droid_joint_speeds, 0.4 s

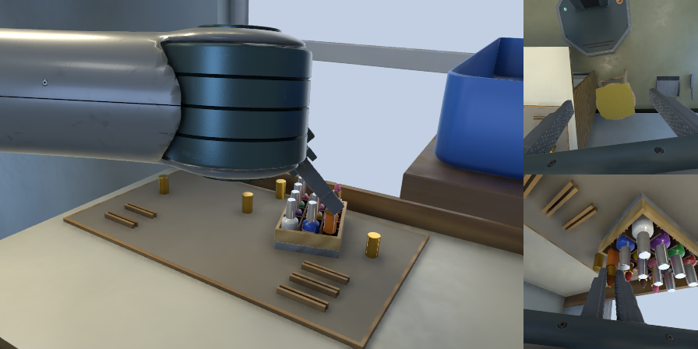R joints 98 80 -106 111 -132 80 -89, 577 -650 103, 38 -52 -77, 81 59 -1, 14. L joints 116 26 -73 128 -54 96 -73, 354 72 325, 0 0 -100, 0 100 0, 128. Torso joints 611. Base. Camera -109 -792 419, 87 34 -36, 38 -92 3

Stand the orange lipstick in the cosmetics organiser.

[-0.02, 0.24, 0.04, 0.03, 0.07, -0.51, -0.72, 1.00, 0.00, 0.00, 0.00, 0.00, 0.00, 0.00, 0.00, 0.00, 0.000, 0.000, 0.000, 0.000]
